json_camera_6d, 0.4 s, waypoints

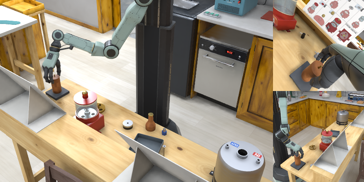R -516 -85 2057, 1 82 57, -38 53 -76, 67, tips 19 13 149, 31 98 150, 7 99 151, -13 50 71. Base. Camera 1237, -1 -82 -58
{"arm": {"position": [-0.516, -0.085, 2.057], "rotation": [0.923, 0.214, -0.318, -0.384, 0.531, -0.756], "gripper": 0.067, "thumb": [0.019, 0.013, 0.149], "index": [0.031, 0.098, 0.150], "middle": [0.007, 0.099, 0.151], "ring": [-0.013, 0.050, 0.071]}, "base": [0.000, 0.000, 0.000]}

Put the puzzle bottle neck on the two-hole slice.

{"arm": {"position": [-0.516, -0.089, 2.054], "rotation": [0.926, 0.219, -0.306, -0.377, 0.536, -0.755], "gripper": 0.072, "thumb": [0.019, 0.011, 0.149], "index": [0.030, 0.102, 0.150], "middle": [0.007, 0.102, 0.150], "ring": [-0.013, 0.049, 0.079]}, "base": [0.000, 0.000, 0.000]}
